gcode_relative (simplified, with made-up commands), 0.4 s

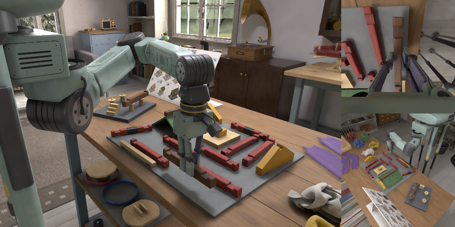R 472 -186 880, 0 0 -100, -100 2 0, 19. Base. Camera 65 -613 1253, 58 73 -37, 78 -62 0

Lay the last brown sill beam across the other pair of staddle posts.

G91 G1 X21.2 Y78.7 Z13.5 A0.2 B0.0 C13.1 S9.3
